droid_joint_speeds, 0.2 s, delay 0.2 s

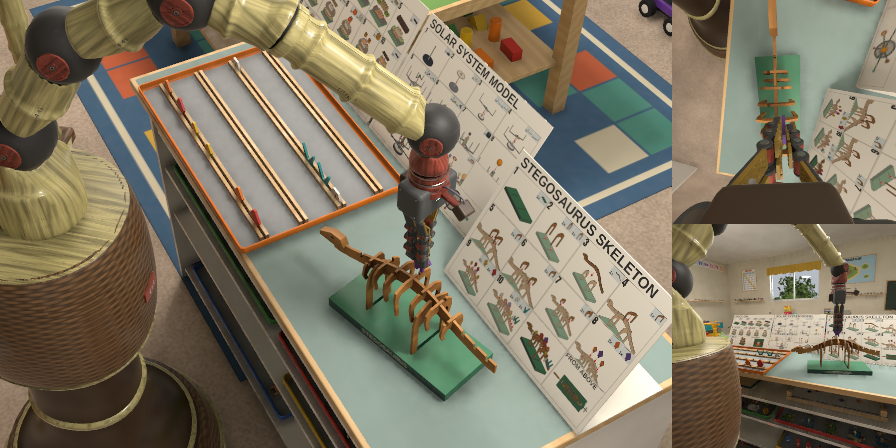R joints -1 33 17 77 -1 53 -141, 710 12 221, -1 -1 -100, 61 79 -1, 4. Torso joints 246. Camera 743 -1068 1466, -11 67 -74, 99 16 -1

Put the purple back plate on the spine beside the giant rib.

[0.02, 0.04, 0.01, -0.02, 0.05, -0.02, -0.05, 1.00, 0.000]
